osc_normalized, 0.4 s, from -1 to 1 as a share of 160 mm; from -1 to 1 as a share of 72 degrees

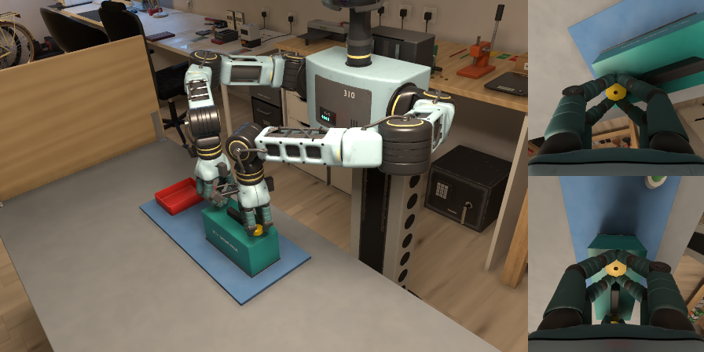R 489 -75 126, 0 0 -100, -100 -7 0, 0, tips 19 -6 129, 19 8 129, -19 7 129, -19 -7 129. L 486 80 126, 0 0 -100, -34 -94 0, 0, tips 19 8 131, 19 -8 130, -19 -8 131, -19 7 130. Base. Camera 916 725 753, -49 -68 -53, -78 62 -8

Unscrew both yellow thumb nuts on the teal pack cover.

[0.000, 0.000, -0.006, -0.001, 0.002, 0.179, 1.00, 0.000, 0.000, 0.000, 0.000, 0.000, 0.000, 0.000, 0.000, 0.000, 0.000, 0.000, 0.000, -0.001, -0.001, -0.001, 0.000, 0.001, 0.178, 0.99, -0.008, 0.000, 0.000, 0.000, -0.004, 0.008, 0.000, -0.012, -0.001, 0.000, 0.000, 0.000, 0.000, 0.000, 0.000]
